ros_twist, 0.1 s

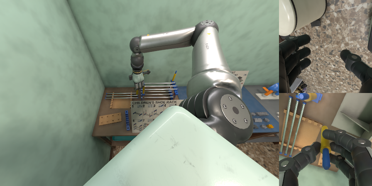R 473 -349 1092, 1 1 -100, -98 22 -1, 11, tips 0 -15 144, 23 4 144, 0 13 144, -23 5 144. L -193 315 524, -32 25 -91, 50 -77 -39, 50, tips 0 34 145, 23 -33 147, 0 -33 147, -23 -33 147. Base. Head -41 52. Camera 109 -51 1616, 47 -41 -78, -66 -75 0

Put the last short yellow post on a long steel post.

right_twist: {linear: {x: -0.003, y: 0.004, z: 0.000}, angular: {x: 0.00, y: 0.00, z: 0.00}}
right_gripper: {position: 0.000}
right_thumb: {thumb_x: 0.000, thumb_y: 0.000, thumb_z: 0.000}
right_index: {index_x: 0.000, index_y: 0.000, index_z: 0.000}
right_middle: {middle_x: 0.000, middle_y: 0.000, middle_z: 0.000}
right_ring: {ring_x: 0.000, ring_y: 0.000, ring_z: 0.000}
left_twist: {linear: {x: 0.000, y: 0.000, z: 0.000}, angular: {x: 0.00, y: 0.00, z: 0.00}}
left_gripper: {position: 0.050}
left_thumb: {thumb_x: 0.000, thumb_y: 0.000, thumb_z: 0.000}
left_index: {index_x: 0.000, index_y: 0.000, index_z: 0.000}
left_middle: {middle_x: 0.000, middle_y: 0.000, middle_z: 0.000}
left_ring: {ring_x: 0.000, ring_y: 0.000, ring_z: 0.000}
cmd_vel: {linear: {x: 0.001, y: 0.000}, angular: {z: -0.04}}
head: {pan: 0.00, tilt: 0.00}
